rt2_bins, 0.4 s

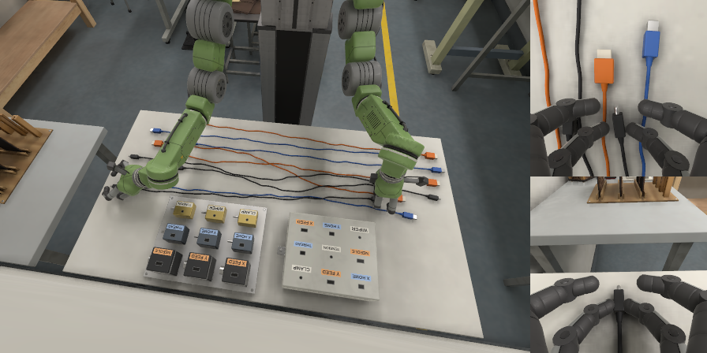R 579 -523 848, 1 -87 -50, -100 -1 0, 36, tips 18 -26 131, 18 26 131, -18 12 145, -18 -12 145. L 512 339 841, 2 21 -98, 100 -10 0, 36, tips 18 26 131, 18 -26 131, -18 -18 146, -18 17 146. Base. Camera 864 39 1580, -46 -9 -89, -14 99 -3

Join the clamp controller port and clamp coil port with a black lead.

0 128 128 128 128 128 128 183 128 128 128 128 128 128 128 128 128 128 128 128 128 127 129 141 128 130 182 128 128 128 128 128 128 128 128 128 128 128 128 128 128 128
